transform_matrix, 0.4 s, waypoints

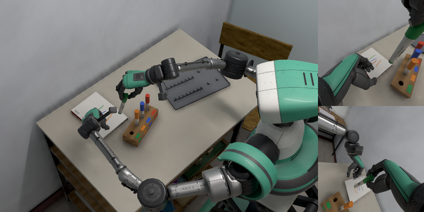R 577 206 283, 28 11 -95, 72 63 29, 8, tips 15 36 124, 25 61 126, 6 57 125, -10 43 56, -22 42 51. L 633 279 126, -16 -38 -91, -93 36 1, 25, tips 15 -27 124, 21 -67 126, 4 -67 125, -12 -67 121, -28 -69 110. Base. Camera -81 869 1486, 36 -47 -80, -77 -64 3
right matrix: -0.634 0.720 0.282 0.577 0.767 0.631 0.114 0.206 -0.096 0.289 -0.953 0.283; gripper: 0.008; thumb: 0.015 0.036 0.124; index: 0.025 0.061 0.126; middle: 0.006 0.057 0.125; ring: -0.010 0.043 0.056; little: -0.022 0.042 0.051
left matrix: -0.320 -0.934 -0.158 0.633 -0.852 0.357 -0.383 0.279 0.414 0.012 -0.910 0.126; gripper: 0.025; thumb: 0.015 -0.027 0.124; index: 0.021 -0.067 0.126; middle: 0.004 -0.067 0.125; ring: -0.012 -0.067 0.121; little: -0.028 -0.069 0.110
base: 0.000 0.000 0.000

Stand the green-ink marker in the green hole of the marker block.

right matrix: -0.634 0.720 0.282 0.554 0.767 0.631 0.113 0.202 -0.096 0.288 -0.953 0.242; gripper: 0.000; thumb: 0.016 0.049 0.119; index: 0.022 0.053 0.123; middle: 0.006 0.051 0.122; ring: -0.010 0.042 0.056; little: -0.021 0.041 0.051
left matrix: -0.320 -0.934 -0.158 0.633 -0.852 0.357 -0.383 0.280 0.414 0.012 -0.910 0.126; thumb: 0.015 -0.026 0.124; index: 0.021 -0.066 0.125; middle: 0.004 -0.068 0.125; ring: -0.012 -0.068 0.121; little: -0.029 -0.069 0.110
